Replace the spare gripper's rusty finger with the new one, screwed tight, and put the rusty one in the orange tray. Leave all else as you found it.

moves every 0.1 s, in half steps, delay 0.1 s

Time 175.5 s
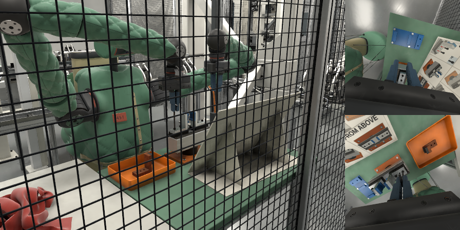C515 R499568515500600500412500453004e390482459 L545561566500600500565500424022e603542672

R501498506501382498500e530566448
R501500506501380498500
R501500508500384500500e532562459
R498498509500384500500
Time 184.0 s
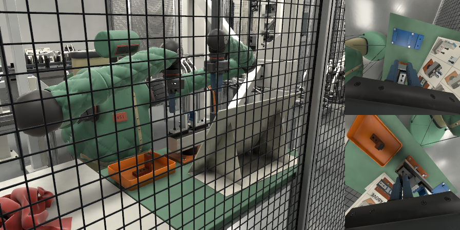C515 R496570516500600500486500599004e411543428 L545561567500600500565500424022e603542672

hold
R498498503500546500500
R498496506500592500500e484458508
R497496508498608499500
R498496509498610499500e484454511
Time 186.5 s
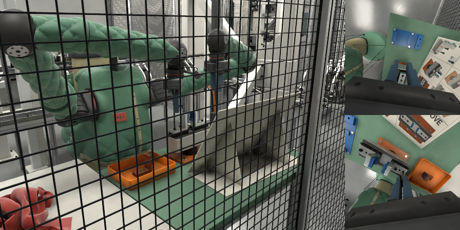C515 R500570516500600501482501402004e395495448 L545561567500600500565500424022e603542672

R494500495500564500500
R495500496502542501500
R496500499502518501500
hold
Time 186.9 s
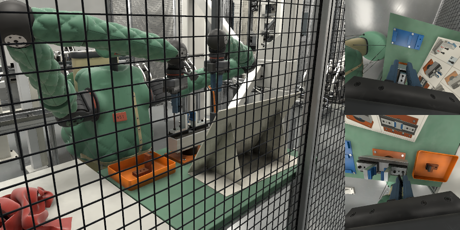C515 R500570515500600500451500413005e394490452 L546561567500600500565500424022e603542672

hold
R496500502501480498500e509512492
R498498503500462500500
R499492502502472501500
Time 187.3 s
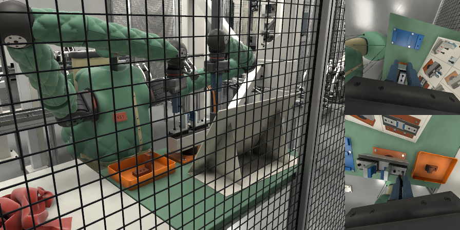C515 R500570516500600500459500409004e394490451 L545561567500600500565500424022e603542672

R499486502500488500500
R496486502
hold
hold
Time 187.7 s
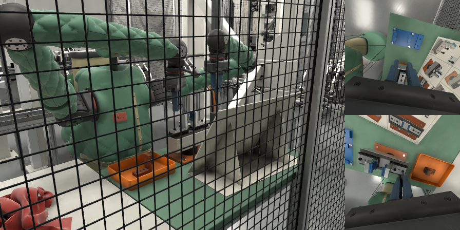C515 R500569516500600500467500406004e394491450 L545561566500600500565500424022e603542672

hold
R498488499
R497476500500498500500
R497466500501488498500
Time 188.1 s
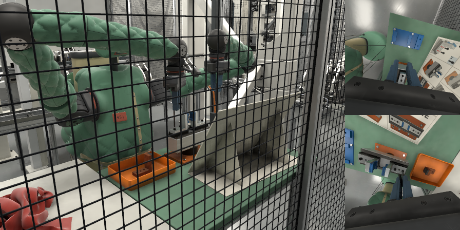C515 R500567516500600500467500405004e394491450 L546561566500600500565500424022e603542672

R499468504500474500500
R498480506500446500500e519524485
R500490510500418500500e528540474
R503496510500406500500e533552467
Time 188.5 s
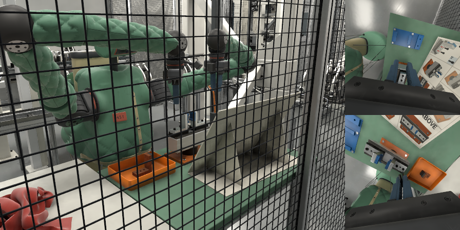C515 R500562517500600500497500400004e394493449 L545561567500600500565500424022e603542672

R503498510500402500500e537556468
R501498511500402500500e536554470
R500498513500400500500e538554471
R500498513500400500500e538554474
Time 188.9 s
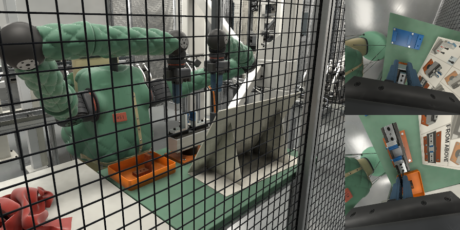C515 R501562519500600500565500424004e400503443 L546561566500600500565500424022e603542672

R501498511500400500500e538554477
R501498511500400500500e540554478
R501498508502402501500e539556479
R500498510500406500500
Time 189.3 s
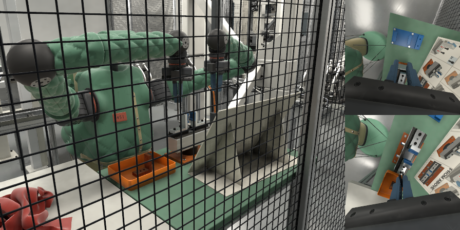C515 R502562521500600500599500489004e407513438 L546561566500600500565500424022e603542672

R500498510500412500500e535548487
R499498507500436500500
R499498504500464500500
R498498503500482500500
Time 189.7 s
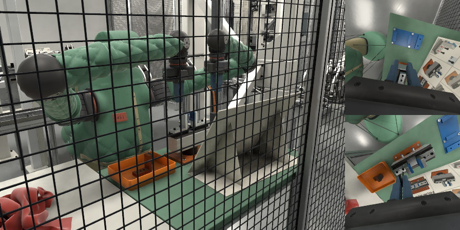C515 R503562523500600500590500543004e413522436 L546561566500600500565500424022e603542672

R499498502500492500500
R497498500500496500500
hold
hold
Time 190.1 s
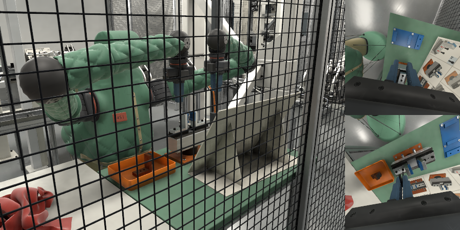C515 R503562523500600500587500549004e415524435 L545561567500600500565500424022e603542672

R497508500
R498518503498502499500
R497524500498504499500
R497524500
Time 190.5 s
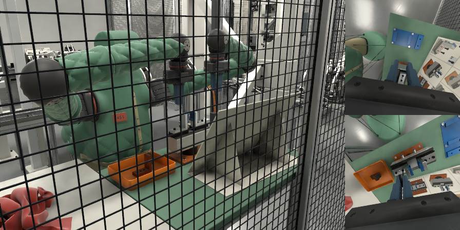C515 R503565523500600499588500548004e415525435 L545561566500600500565500424022e603542672

R496518499501502498500
R496512499
R496506499
hold
